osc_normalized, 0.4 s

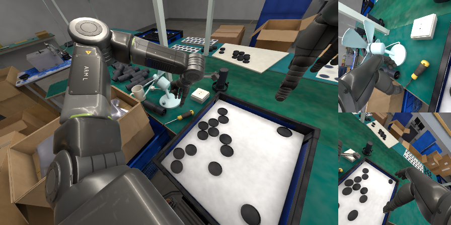R 436 38 393, 0 0 -100, 100 0 0, 96, tips 15 -12 123, 21 106 124, 4 106 125, -13 107 122, -28 104 102. L 456 358 141, -34 7 -94, -58 -80 15, 61, tips 15 -9 125, 24 -85 126, 6 -86 126, -10 -40 66, -22 -39 59. Camera 147 61 542, 40 53 -75, 69 -71 -13

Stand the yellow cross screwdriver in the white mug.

[0.000, 0.000, 0.000, 0.000, 0.000, 0.000, -1.00, 0.000, 0.000, 0.000, 0.000, 0.000, 0.000, 0.000, 0.000, 0.000, 0.000, 0.000, 0.000, 0.000, 0.000, 0.000, 0.111, -0.106, -0.347, 0.059, 0.078, 0.233, -0.09, 0.000, -0.024, 0.000, 0.000, 0.038, 0.000, 0.000, 0.030, 0.000, 0.000, 0.000, 0.000, 0.000, 0.000, 0.000]
